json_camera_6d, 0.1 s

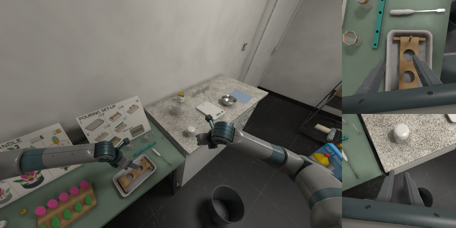R 177 165 702, -6 37 93, 99 -7 9, 24. L -229 289 728, 20 52 83, 82 38 -43, 70. Base. Head -6 41. Camera 1638, 0 -75 -66
{"right": {"position": [0.177, 0.165, 0.702], "rotation": [-0.102, -0.927, 0.360, 0.993, -0.072, 0.094], "gripper": 0.024}, "left": {"position": [-0.229, 0.289, 0.728], "rotation": [0.543, -0.764, 0.350, 0.817, 0.382, -0.432], "gripper": 0.070}, "base": [0.000, 0.000, 0.000], "head": [-0.100, 0.720]}

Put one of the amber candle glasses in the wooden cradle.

{"right": {"position": [0.177, 0.165, 0.703], "rotation": [-0.101, -0.927, 0.361, 0.993, -0.071, 0.095], "gripper": 0.024}, "left": {"position": [-0.244, 0.248, 0.743], "rotation": [0.386, -0.822, 0.418, 0.912, 0.272, -0.308], "gripper": 0.070}, "base": [0.000, 0.000, 0.000], "head": [-0.100, 0.720]}
